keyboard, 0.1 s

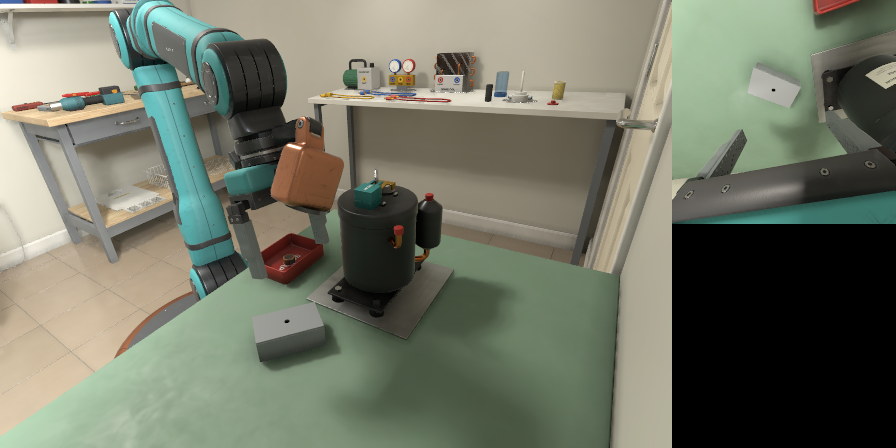R -78 262 434, 16 96 -24, 61 9 79, 110. Camera 407, -3 46 89, 100 7 0

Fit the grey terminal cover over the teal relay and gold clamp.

> a4 f18 s3 e7 l1
